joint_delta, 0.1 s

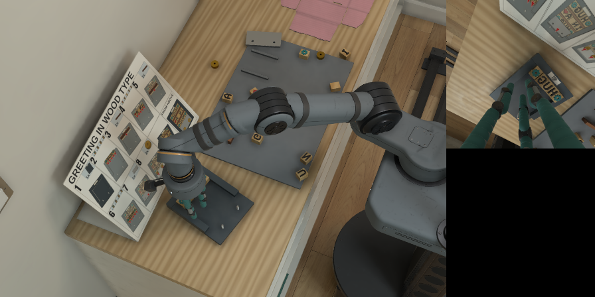R joints 9 -49 59 55 -19 80 119, 574 293 61, -7 2 -100, 97 -23 -7, 32. Torso joints 725. Base. Camera 142 825 1644, 24 -40 -88, -91 -41 -6

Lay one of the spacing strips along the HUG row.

R501508460512481534477520 B500500500
